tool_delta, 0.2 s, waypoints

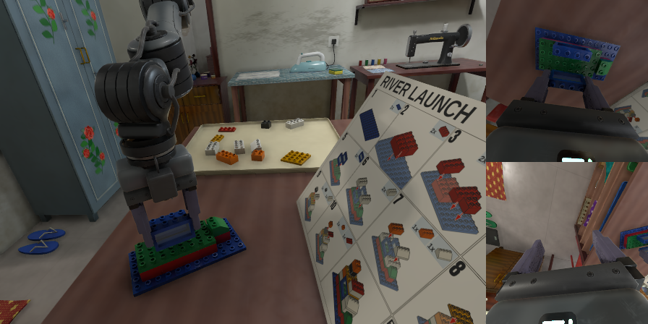R -483 139 383, 0 100 0, 94 0 35, 94. L -135 267 326, 0 100 1, 90 0 43, 63. Base. Camera 351, -4 45 89, 100 9 0

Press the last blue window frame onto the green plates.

R500500499 L500500517500500501489 B500500500
